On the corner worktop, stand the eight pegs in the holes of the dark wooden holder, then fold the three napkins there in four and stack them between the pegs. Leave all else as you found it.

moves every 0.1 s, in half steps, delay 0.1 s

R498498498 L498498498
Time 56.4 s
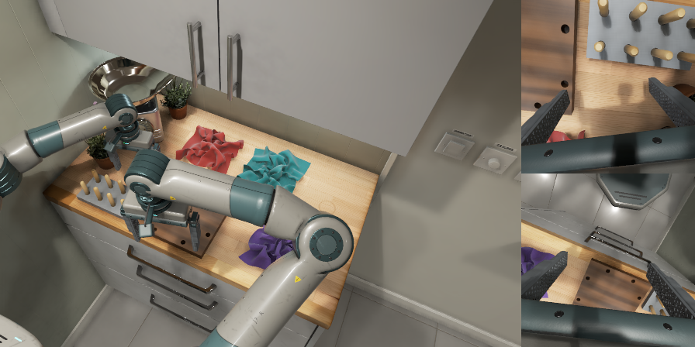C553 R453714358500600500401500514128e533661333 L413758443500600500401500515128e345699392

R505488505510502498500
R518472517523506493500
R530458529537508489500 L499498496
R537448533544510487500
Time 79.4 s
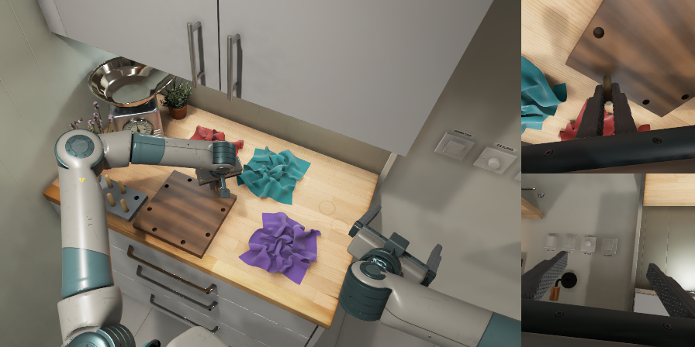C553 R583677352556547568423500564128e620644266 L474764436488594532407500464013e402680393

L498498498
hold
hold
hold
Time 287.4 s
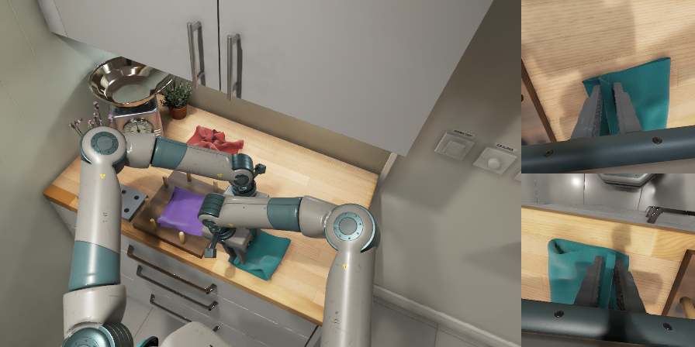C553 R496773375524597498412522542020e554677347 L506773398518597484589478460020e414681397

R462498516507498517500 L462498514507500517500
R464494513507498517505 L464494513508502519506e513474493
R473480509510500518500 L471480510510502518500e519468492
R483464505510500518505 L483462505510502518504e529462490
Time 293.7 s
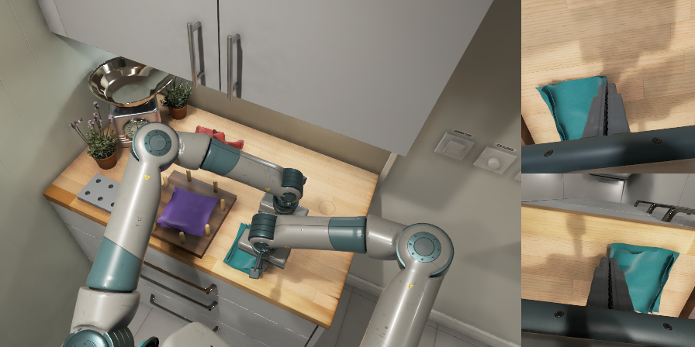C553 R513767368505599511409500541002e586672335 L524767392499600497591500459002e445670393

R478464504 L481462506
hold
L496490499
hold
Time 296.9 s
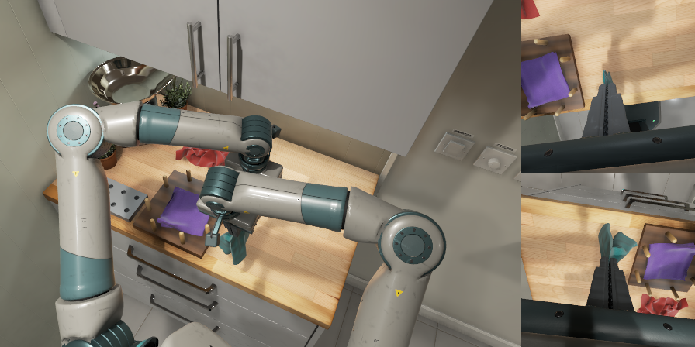C553 R493718369509597520409500541002e566645326 L504718392503600506591500460002e417645379

L501498496
hold
hold
hold
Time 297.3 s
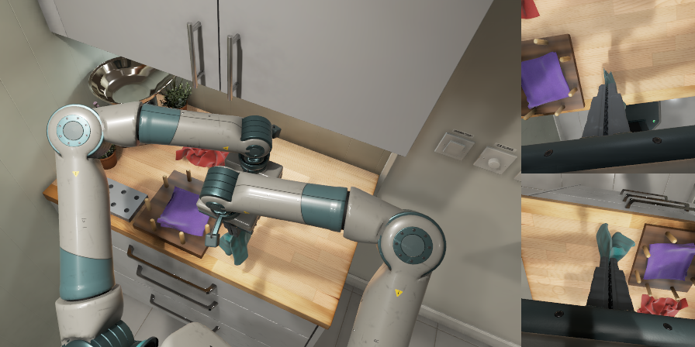C553 R493718369509597520409500541002e566644326 L503719392503600506591500460002e417645379

hold
hold
hold
hold
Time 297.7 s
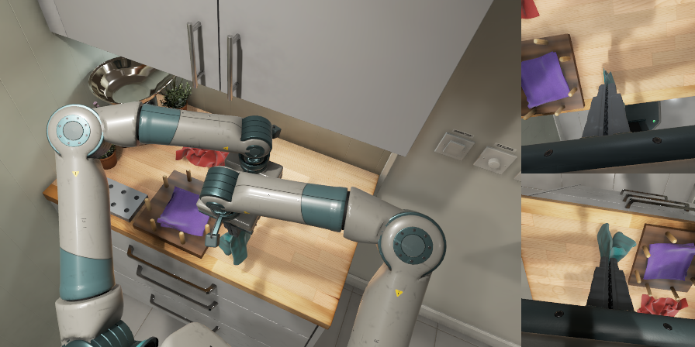C553 R493718369509597520409500541002e566644326 L504718392503600506591500459002e417645379

hold
hold
B500502500
B500511500
B500524500
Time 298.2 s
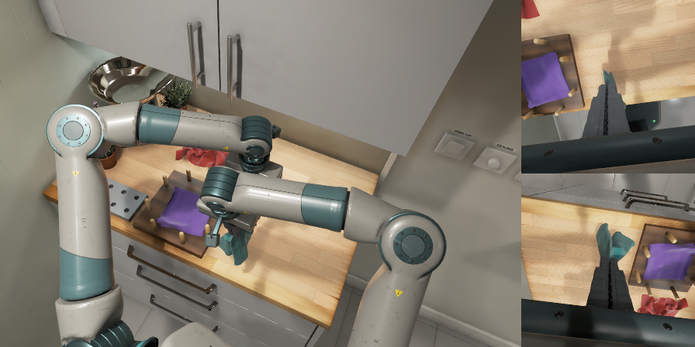C553 R493718369509597520409500541002e566644326 L503718392503600506591500460002e417645379

B500538500
B500550500
L490498502 B500558500
B500563499
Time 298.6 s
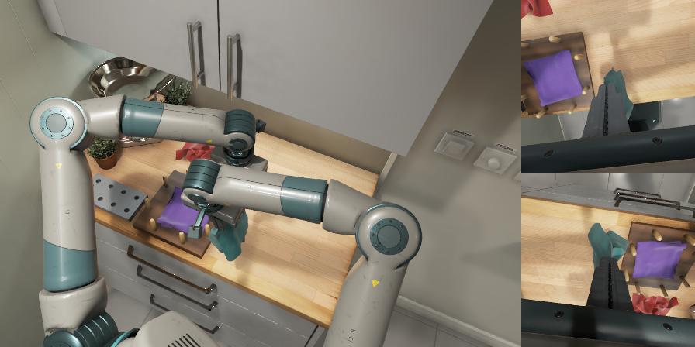C553 R481718374509597520409500541002e553645331 L491718397502600507591501460002e404645384

B500564500
B500562500
B500556500
B500548499
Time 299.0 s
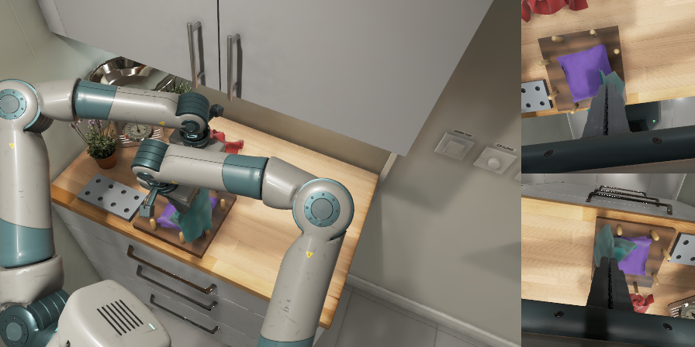C553 R456718385509597520409500541002e529644342 L467718408503600506591500459002e381645395

B500537500
R507498495 B500524500
B500511500
hold
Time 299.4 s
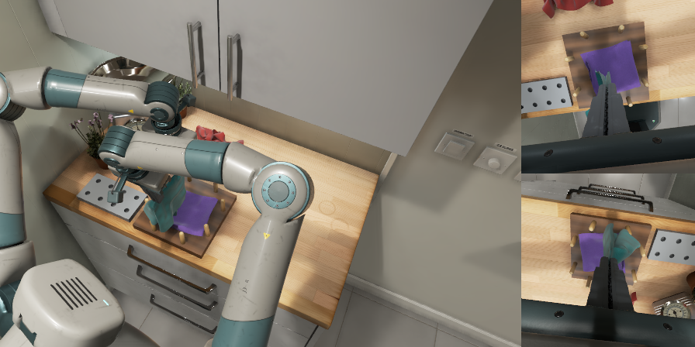C553 R441718392510597520409501541002e515644348 L452718415503600506591500459002e367645402

hold
hold
hold
hold
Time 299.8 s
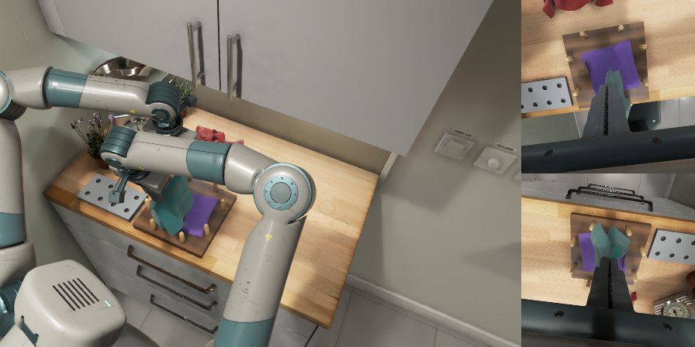C553 R442718391509597520409500541002e515644348 L453718415502600507591500459002e366645402

hold
hold
hold
hold
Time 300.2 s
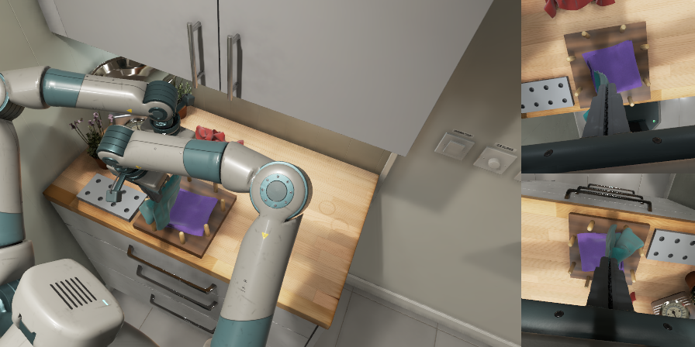C553 R441718392509597520409500541002e514645349 L452718415503600506591500459002e366645402

hold
hold
hold
hold
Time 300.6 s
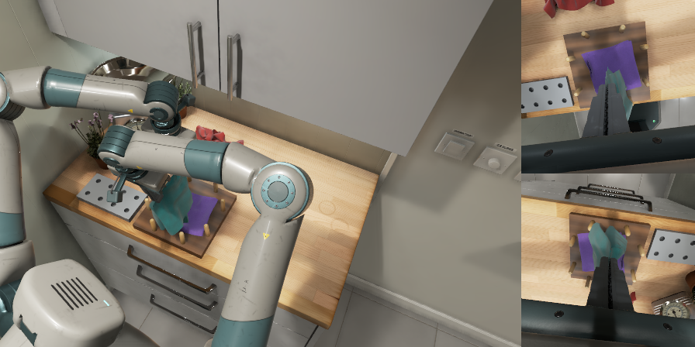C553 R441718392509597520409500541002e514645349 L452718415503600506591500459002e366645402

hold
hold
hold
hold
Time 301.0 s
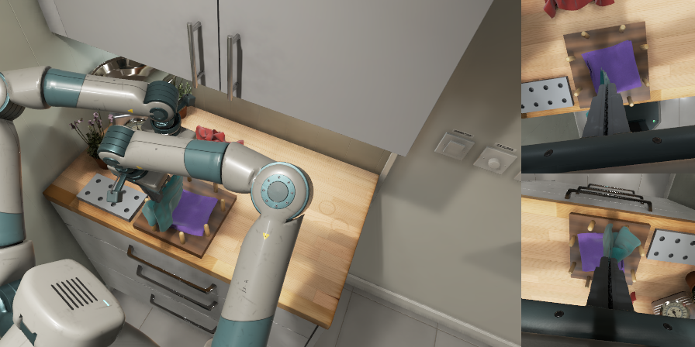C553 R441718392509597520409500541002e514645349 L452718415503600506591500459002e366645402

hold
hold
hold
hold
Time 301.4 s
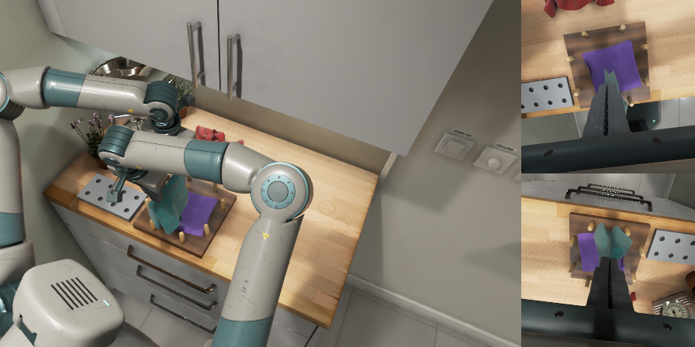C553 R441718392509597520409500541002e514645349 L452718415503600506591500459002e366645402

hold
hold
hold
hold
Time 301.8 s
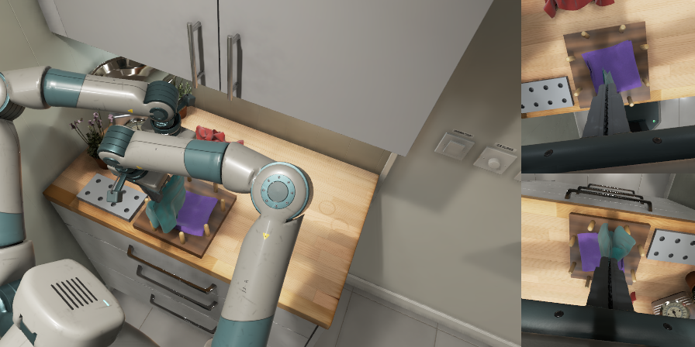C553 R441718392509597520409500541002e514645349 L452718415503600506591500459002e366645402

hold
hold
hold
hold
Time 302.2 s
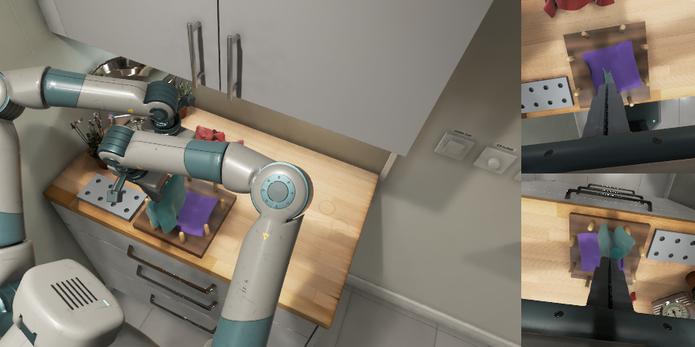C553 R441718392509597520409500541002e514645349 L452718415503600506591500459002e366645402

hold
hold
hold
hold
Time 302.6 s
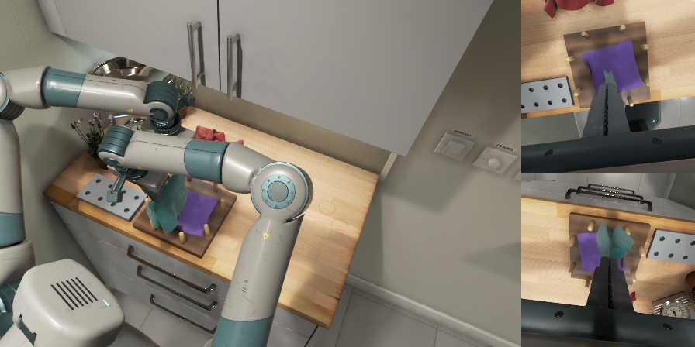C553 R441718392509597520409500541002e514645349 L452718415503600506591500459002e366645402

R502500500 L502500500
R508510511506496499500 L507510513506498499500
R515524526511494496500 L512524528509494496500
R520536539515490495500 L512536542515492493500
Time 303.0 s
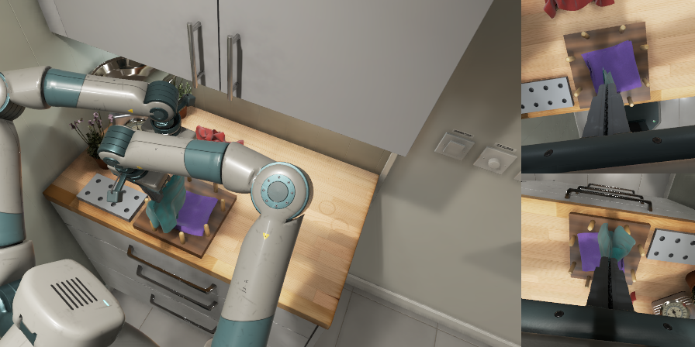C553 R442719392509597521409500541002e514645349 L452719415503600507591500459002e366645402

R517542548517490493500 L508542551517490493500
R499542549 L490540551
R474538546506496499500 L470536547506496497500
R455532541500498500500 L453532542500498500500
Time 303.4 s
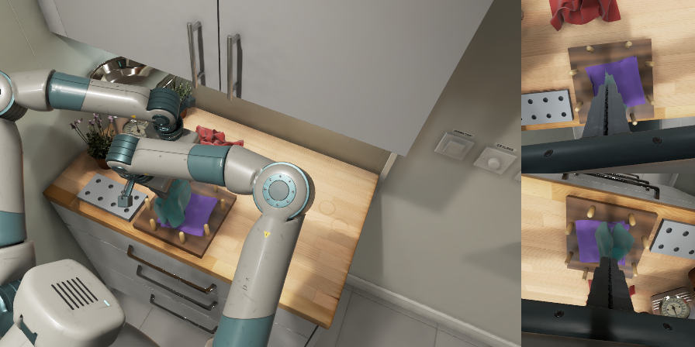C553 R444725399511595529407500536002e515648351 L453725423506599515593500464002e366648404

R445530539 L445530541
R444528537498500500500 L444528537496500501500
R450526534498500502500e449526528 L450526534e463526509
R470526522496500503500 L468526523496500503500
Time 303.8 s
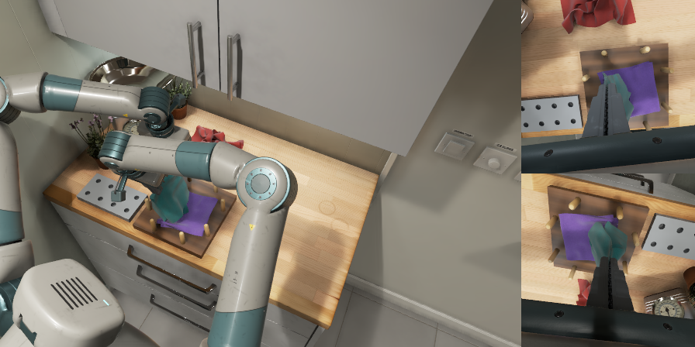C553 R436730406511595528407501535002e507652357 L445730430506599514593500464002e359653406

R490526510 L490526510496500503500
R508526498496500503500 L507526496496500503500
R518526490496500503500 L518528490496500503500
R522528488496500503500 L522528488496500503500
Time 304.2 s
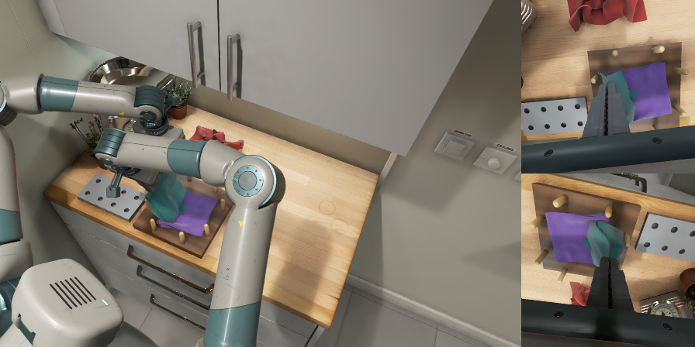C553 R433735409510596526407500536002e503655359 L442735433505599512593500464002e357655407

R526530487496500503500 L524530487496500503500
R529534484495500505500 L529532484494500503500
R535536483495498505500 L535536483495500505500
R539540480493498507500 L541540480495500505500
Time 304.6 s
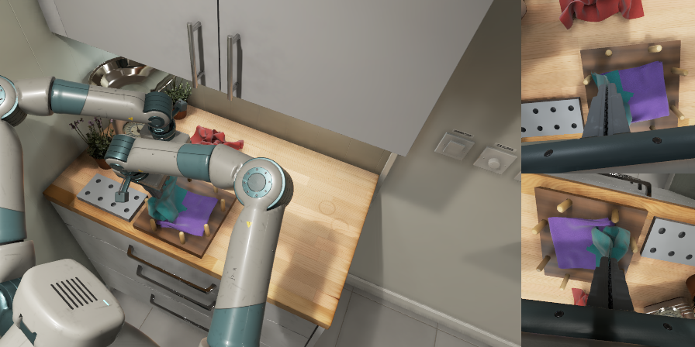C553 R436740408509597524407500536002e508658360 L445740432503599510593500464002e361657409

R541540480 L541540480495500507500
R541540480493500507500 L541540480495500507500
R537538481 L537538481495500505500
R528528484495500505500 L528526484
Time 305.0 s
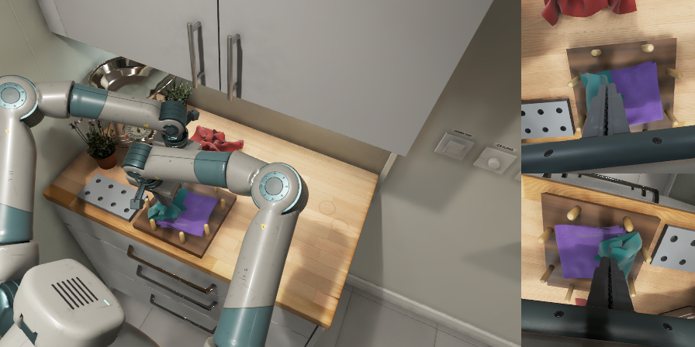C553 R442746405505598521406498535002e516662360 L452746429499600506593503464002e370659412

L517514491
R505504493498500500500
R501500496
hold
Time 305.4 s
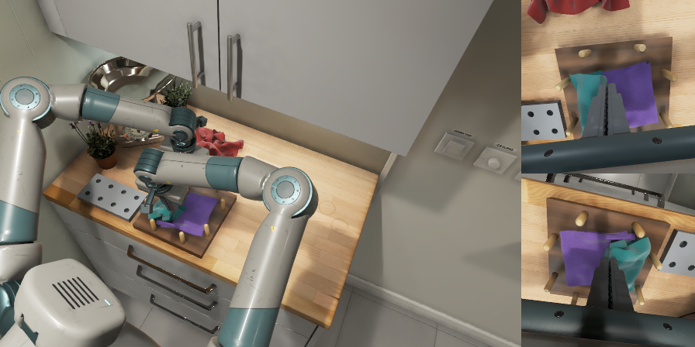C553 R446750404503598519406496535002e521665360 L455750428498600505593503464002e374661413

L500498498
R502498498
hold
L500498500
hold
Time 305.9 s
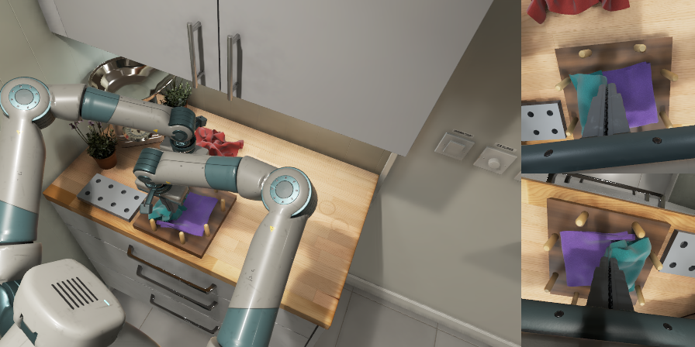C553 R446750404504598519406497535002e520665360 L455750428499600505593503464002e374661413

hold
hold
R496482499504500499500 L496482499502500500500
R490464500506500497500 L492464500504500497500
R484446501509500494500e473462489 L485446499507500495500
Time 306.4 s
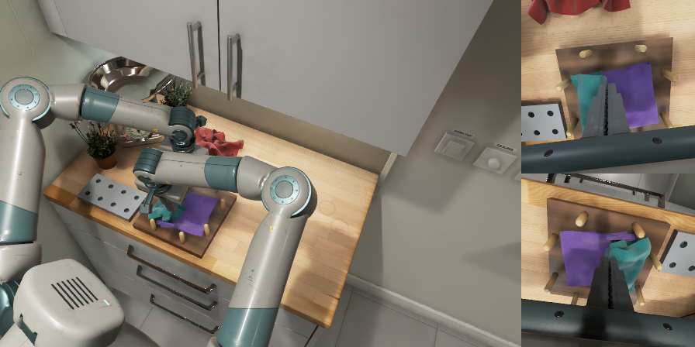C553 R446750404504598519406497535002e520665360 L455750428498600505593503464002e374661413

R482436502509500492500e469456486 L482436500509500494500
R480432502511502492500 L480432500509500494500
R478432504511502494500 L478432502509500494500e463468477
R474438505511502494500 L476438505509500494500
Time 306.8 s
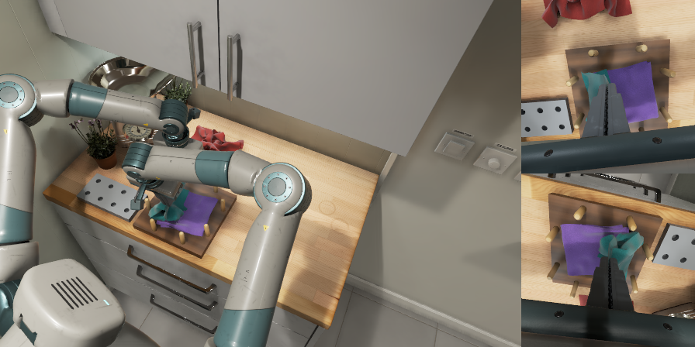C553 R443741404507597524406499535002e516658358 L452741428502600509593502464002e369656410

R471444508509500494500 L471444508509500494500
R463454509507500495500 L465454509509500496500
R459460510507500496500 L459460510507500496500
R459466510508500498500 L457466510508500498500
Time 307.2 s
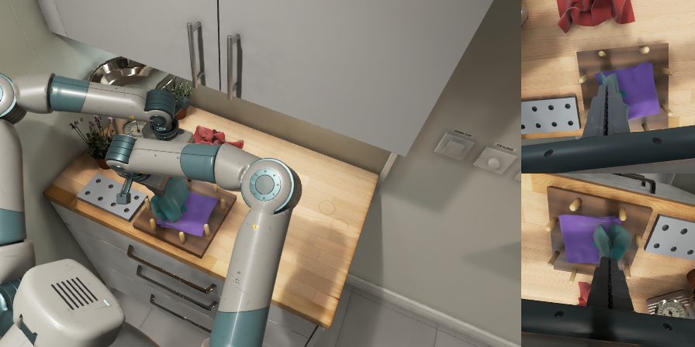C553 R438732406511595528407500536002e509652356 L448732430505599514593500464002e361652406

R463470509508500498500 L461470510506498499500
R473478505 L474480505
L488488500502500500500
hold
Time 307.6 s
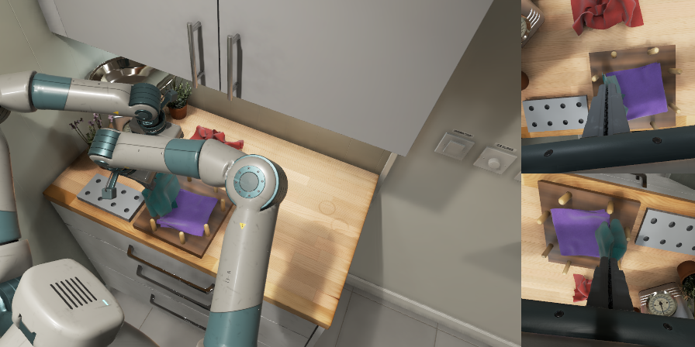C553 R432727408512594532407500536002e503650356 L441727432506598517594500465002e354651404

hold
R502498498
hold
hold
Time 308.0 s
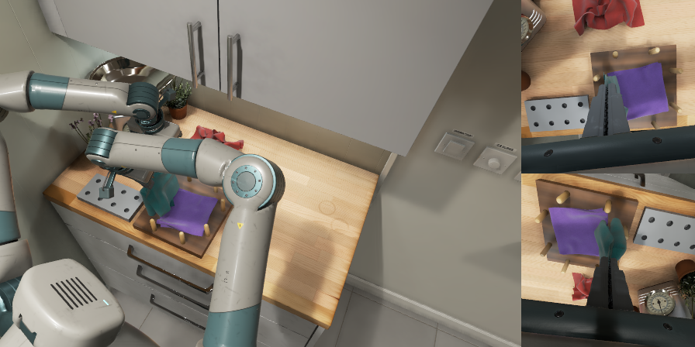C553 R432727408512594532407500536002e502650356 L441727432506598517594500465002e354651404

hold
L499498496
hold
hold
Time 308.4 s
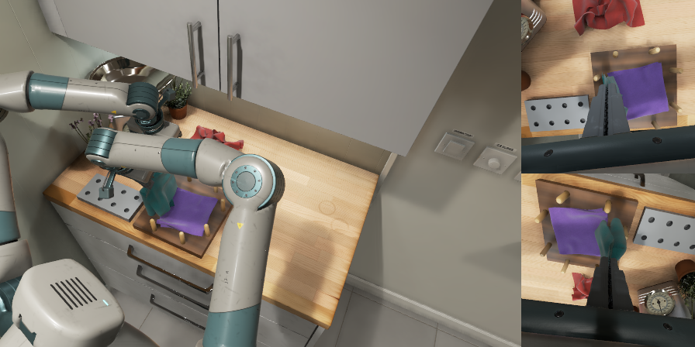C553 R431727408512594532407500536002e502650356 L441727432506598517594500465002e354651404

hold
hold
hold
hold
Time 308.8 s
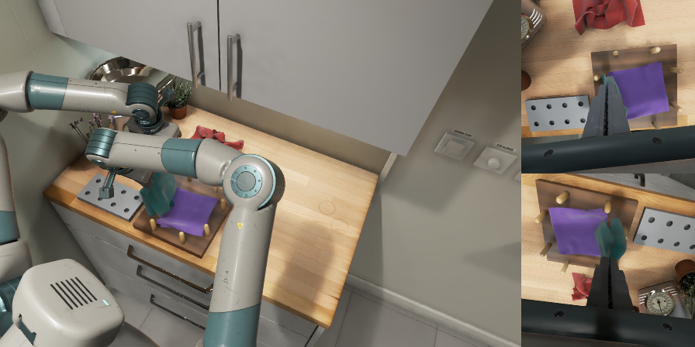C553 R431727408512594532407500536002e502650356 L440727432506598517594500465002e353651404

hold
R513492483 L513492483
R524488469 L527486470502502500500
R538482454500502500500 L540480453
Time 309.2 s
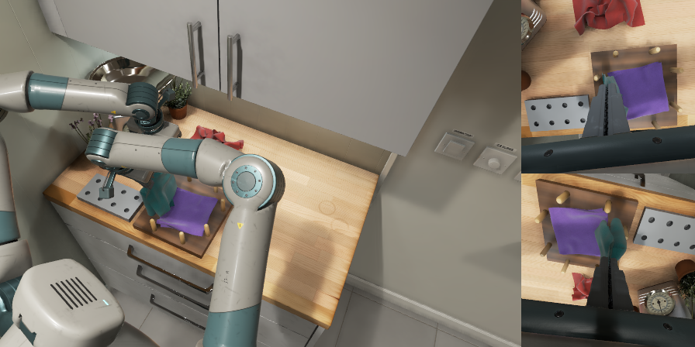C553 R432727408512594532407500536002e502650356 L441727432506598517594500465002e354651404

R542478445 L546478444502502498500
R539474437e537472468 L541474439500502500500
R532472435498504500500 L532472437500504500500
R525470432 L528470435498504500500e527470482
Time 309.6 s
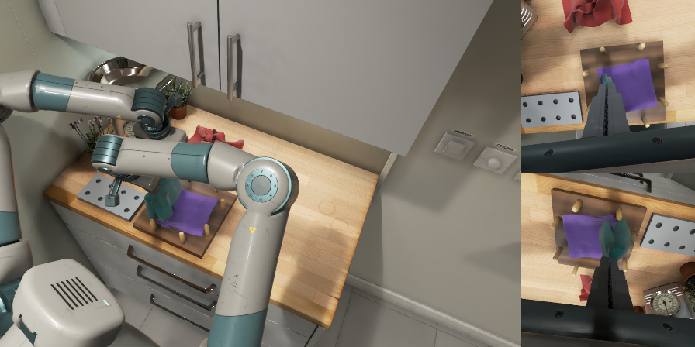C553 R438724400512594532407499536002e509646352 L447724424507598518593500464002e358648403

R528472433496504501500 L528472433
R543478437 L545478436498502500500
R562484443 L562484441
R582490449 L582492449
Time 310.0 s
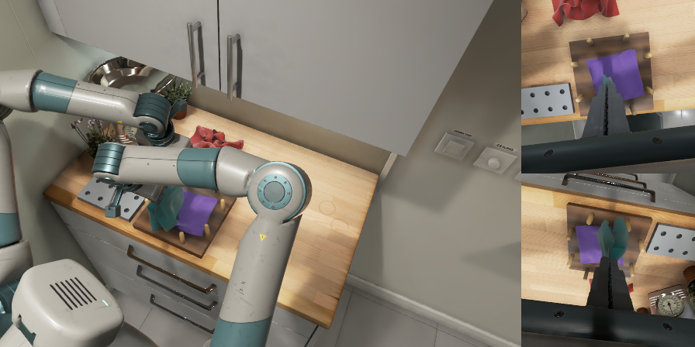C553 R442720390512594531408500538002e514642346 L451719414507598517593500462002e363643400

R591496454e588502458 L593496453
R595498455e591504454 L597498454
R595498455e590508450 L597498454
R595498455e592512447 L595498455
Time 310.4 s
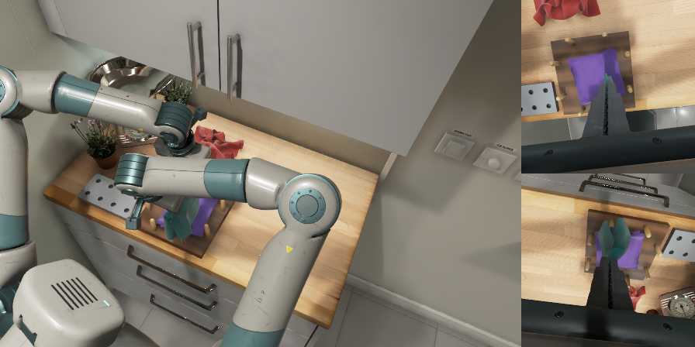C553 R455719383512594531408499538002e527641340 L465719407506598517592501462002e376640398

R595500457e592518447 L595500457
R590508468498500498500e585524455 L592506468498500498500
R582518482496500501500 L584516481
R568530503494500501500 L570528503496500501500
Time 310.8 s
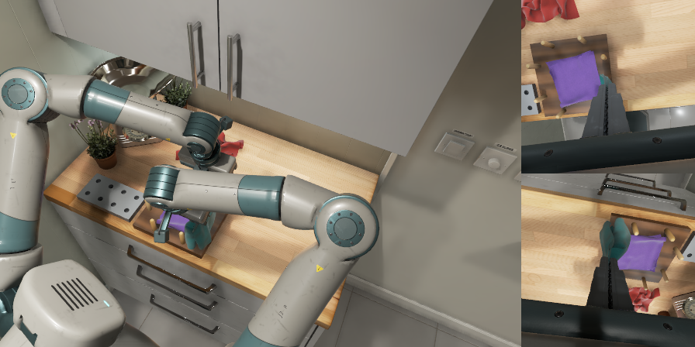C553 R470719377512594531408499538002e542643331 L480719400506598516592500462002e392639396

R555538520494500501500 L555538520494500501500
R545544532492500502500 L543544532494500501500
R538544535 L536546538494500501500
R533542534494500501500 L533544534494502501500
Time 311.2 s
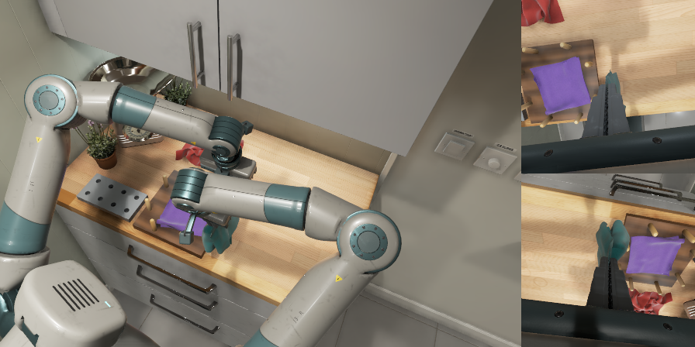C553 R480724378511595528408499538002e551650329 L490724402505599513593500462002e403644397

R528538529494500501500 L529538531494500501500
R520526519 L520524519
R510512510
L502502502
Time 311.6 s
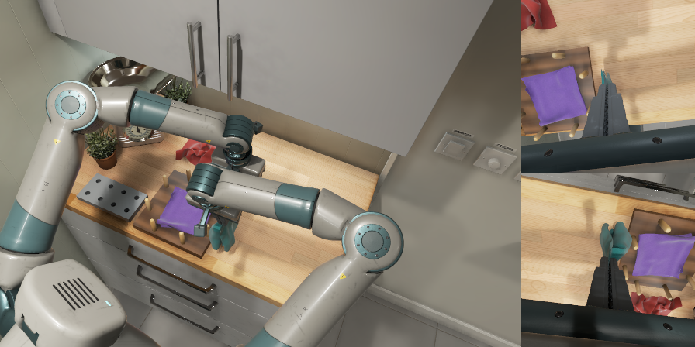C553 R485731384510597524408500538002e555657331 L495731407504599510592500462002e408650400

hold
hold
hold
L498500500
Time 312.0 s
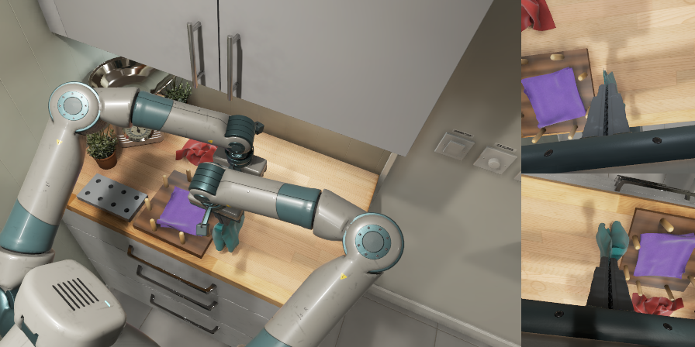C553 R486731384510597524408500538002e555657331 L496731408504599510592500462002e409650401

hold
R494498501e496496501 L496500503
Le504500499
hold
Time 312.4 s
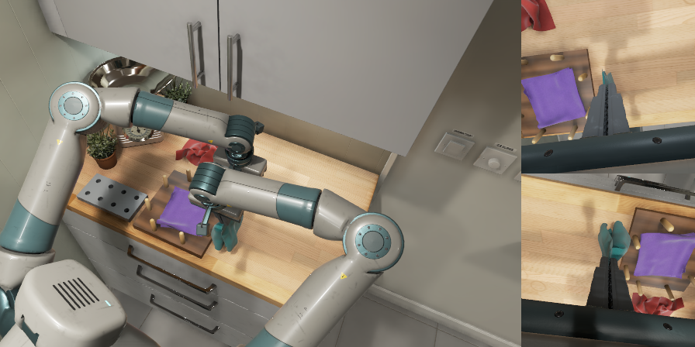C553 R486732384510597524408500538002e555657331 L496731408504599510592500462002e409651401

hold
hold
L498498498
hold
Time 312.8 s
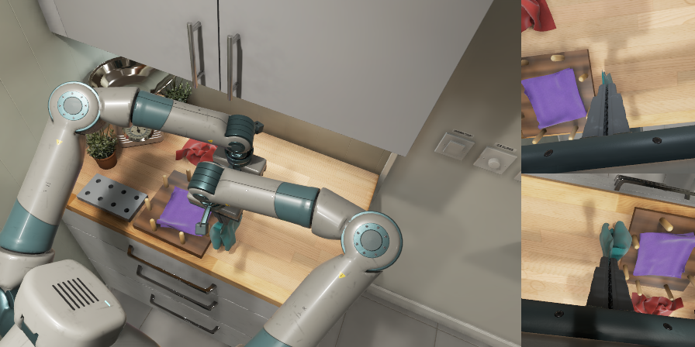C553 R486731385510597524408500538002e554656331 L496732408504599510592500462002e409650400

hold
hold
hold
hold
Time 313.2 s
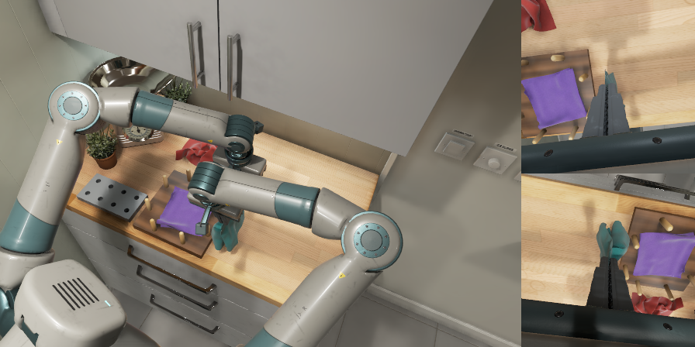C553 R486731385510597524408500538002e554656331 L496732408504599510592500462002e409650400

hold
hold
hold
hold
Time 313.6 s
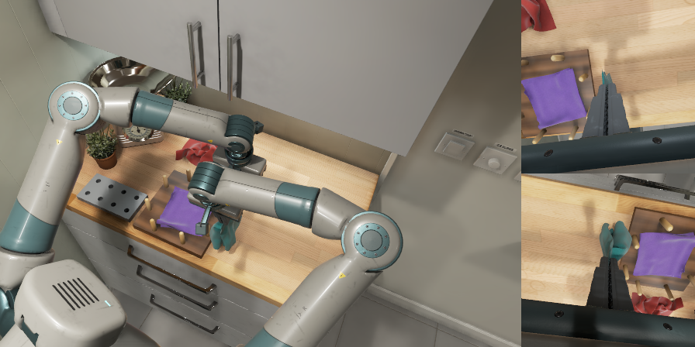C553 R486731385510597524408500538002e554656331 L496732408504599510592500462002e409650400

hold
hold
hold
hold
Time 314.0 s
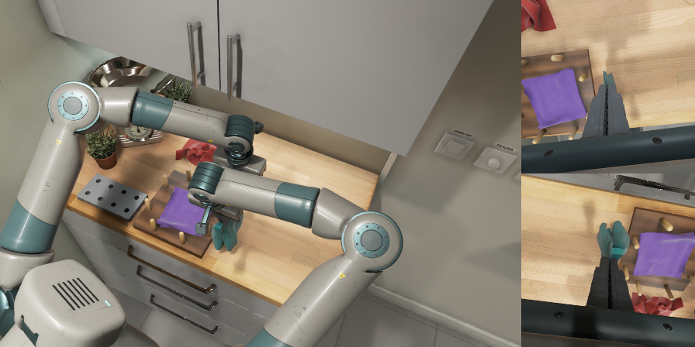C553 R486731385510597524408500538002e554656331 L496732408504599510592500462002e409650400

hold
hold
hold
R489512504502500500500 L489510504
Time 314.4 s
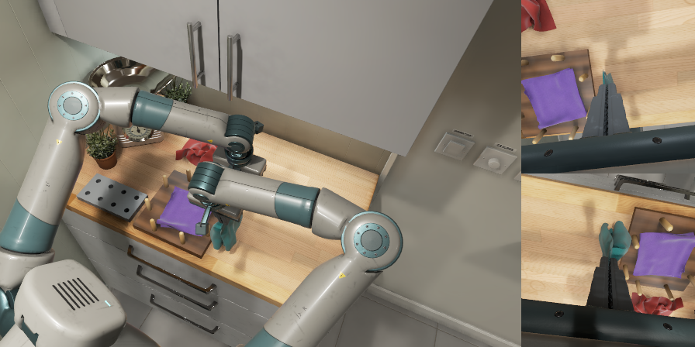C553 R486731385510597524408500538002e554656331 L496732408504599510592500462002e409650400

R479524508 L479522508502500500500
R470534514 L468534514
R463536518502500498500 L463536519504500499500
R455532521 L455532521502500498500
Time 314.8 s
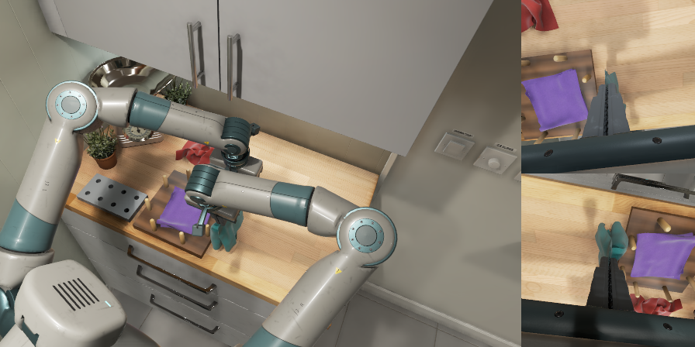C553 R483735386510596525408500538002e553657334 L493735410504599511592500462002e407651401

R449526522502500498500 L449524522
R445516523502500498500 L443516521499500496500
R441508524501500496500 L441510524499500496500
R441504524e439496543 L441506524499500496500
